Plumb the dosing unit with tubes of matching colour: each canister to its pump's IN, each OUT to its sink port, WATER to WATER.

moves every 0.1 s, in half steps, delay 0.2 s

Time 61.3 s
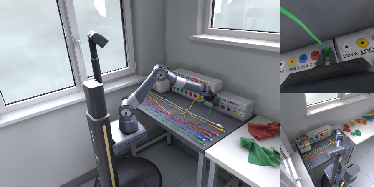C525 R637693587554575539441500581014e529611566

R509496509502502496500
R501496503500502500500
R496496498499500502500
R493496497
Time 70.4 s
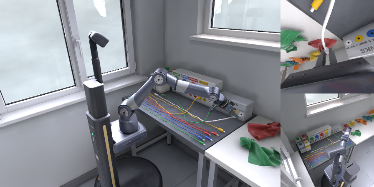C525 R646678524569572501486511598014e527612548

R523502574480448495500
R515502558485460495500
R509500537490474498500
R504498520495486497500
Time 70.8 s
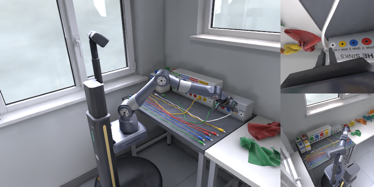C525 R651679540568571517452526584014e531615551

R501498512498492499500
hold
hold
hold
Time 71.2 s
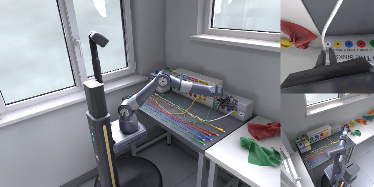C525 R652679544567571522444529578014e533617551

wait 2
R503508499
R509518500
R517534501497500501500
R522542501
R523546502
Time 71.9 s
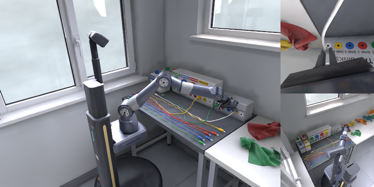C525 R654682544567571522444529578014e534619551

R521536503500500500500
R517522506
R512508508
R511502509
